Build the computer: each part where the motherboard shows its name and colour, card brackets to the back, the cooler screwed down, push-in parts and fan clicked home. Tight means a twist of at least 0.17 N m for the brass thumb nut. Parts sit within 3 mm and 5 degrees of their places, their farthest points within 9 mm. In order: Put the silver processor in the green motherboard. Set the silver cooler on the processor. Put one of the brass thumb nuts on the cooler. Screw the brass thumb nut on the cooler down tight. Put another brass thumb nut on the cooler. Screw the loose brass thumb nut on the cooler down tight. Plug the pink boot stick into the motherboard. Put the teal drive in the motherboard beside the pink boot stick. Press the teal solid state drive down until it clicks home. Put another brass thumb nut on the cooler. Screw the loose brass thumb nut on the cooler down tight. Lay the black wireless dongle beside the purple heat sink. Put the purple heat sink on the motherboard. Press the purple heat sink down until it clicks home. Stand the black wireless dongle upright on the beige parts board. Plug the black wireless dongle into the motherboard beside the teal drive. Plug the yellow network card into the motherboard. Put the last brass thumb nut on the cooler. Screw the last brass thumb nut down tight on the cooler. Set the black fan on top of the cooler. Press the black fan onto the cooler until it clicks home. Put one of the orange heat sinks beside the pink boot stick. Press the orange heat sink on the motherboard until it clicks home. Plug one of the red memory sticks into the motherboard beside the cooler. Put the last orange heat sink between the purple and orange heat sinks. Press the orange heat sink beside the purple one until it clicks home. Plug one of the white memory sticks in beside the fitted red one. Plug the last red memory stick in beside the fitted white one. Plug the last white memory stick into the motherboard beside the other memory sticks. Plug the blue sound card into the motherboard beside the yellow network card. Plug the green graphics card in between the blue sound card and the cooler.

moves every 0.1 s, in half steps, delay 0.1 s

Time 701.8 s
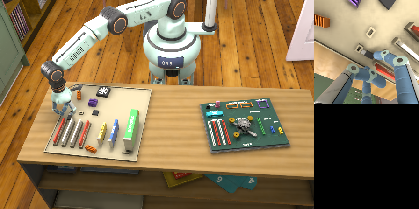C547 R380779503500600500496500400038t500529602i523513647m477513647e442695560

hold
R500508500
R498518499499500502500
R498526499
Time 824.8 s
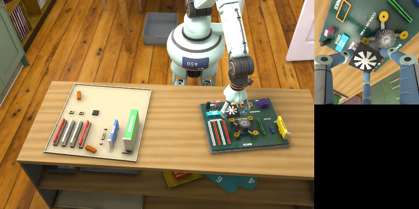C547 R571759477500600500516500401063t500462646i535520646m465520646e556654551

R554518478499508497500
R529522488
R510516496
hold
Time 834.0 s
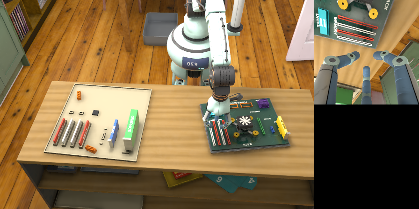C547 R546755458500600494481494402035t500474647i522513647m478513646e545662544

R399492462497522503500
R399492462497522501500
R398494460497522501500
R403498462497520503500
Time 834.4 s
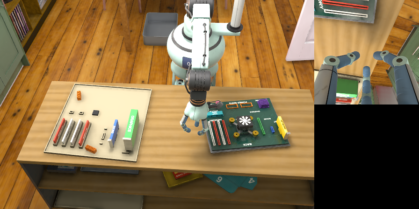C547 R524753450498600492465492407035t500474647i522513647m478513646e535669539

R414510468497518503500
R434518476497514501500
R459520484
R481520493497502501500
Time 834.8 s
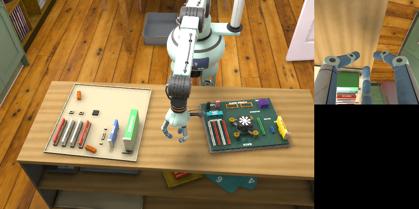C547 R507755444496600491454490412035t500474647i522513647m478513646e527681534

R494512498
hold
hold
hold
B500498500
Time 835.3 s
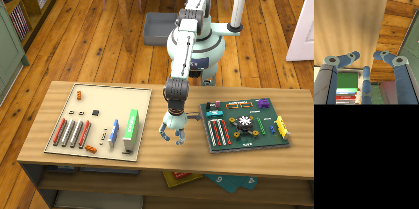C547 R505757443496599490454489412035t500474647i522513647m478513646e525683534

B500495500
B500492500
B500488500
B500484500
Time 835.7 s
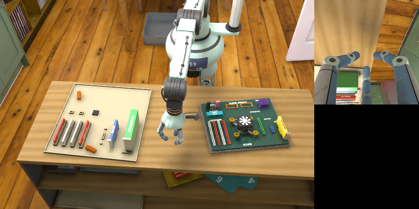C547 R503757443495599490454489412035t500474647i522513647m478513646e524683534

B500481500
B500478500
B500475500
B500473500
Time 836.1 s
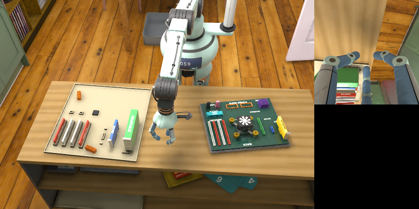C547 R494757444495599490454489412035t500474647i522513647m478513646e516683535

B500471500
B500468500
B500466500
B500465500
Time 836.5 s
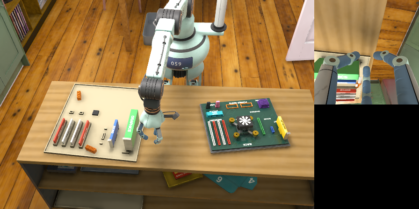C547 R481757445495599490454489412035t500474647i522513647m478513646e503683536

B500463500
B500462500
B500462500
B500461500
